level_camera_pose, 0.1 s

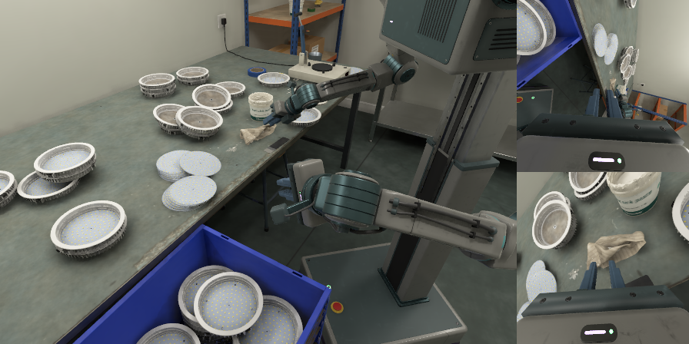R 38 579 1120, -63 68 38, 76 43 49, 22. L 51 409 504, -39 51 77, -20 -86 47, 12. Camera 1412, 0 59 81, 100 1 0
R510645530437568538576543549022 L513602376461551577480414547012

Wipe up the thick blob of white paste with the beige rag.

R505644525439569538571528565022 L513602376461551577481414547012
